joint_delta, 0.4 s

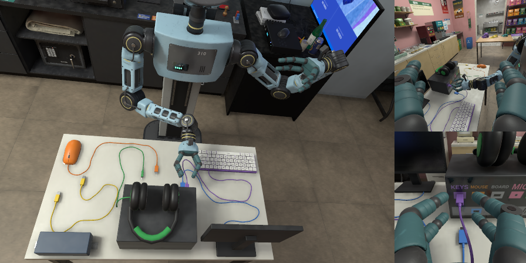R joints 17 7 -58 102 -48 -67 157, 533 18 116, 97 0 -24, 0 -100 0, 33, tips 19 -25 131, 19 25 131, -19 26 132, -19 -27 131. L joints 5 51 62 115 -41 95 -120, 294 344 483, 40 -91 -7, -91 -39 -14, 112, tips 19 66 131, 19 -66 131, -19 -66 131, -19 66 131. Torso joints 686. Base. Camera 982 -114 1084, -56 15 -82, 2 99 17

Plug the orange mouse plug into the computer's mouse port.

R415636498682505467495499t500500500i500500500m500499500r500502500 L501502499499500499500500 B500500500
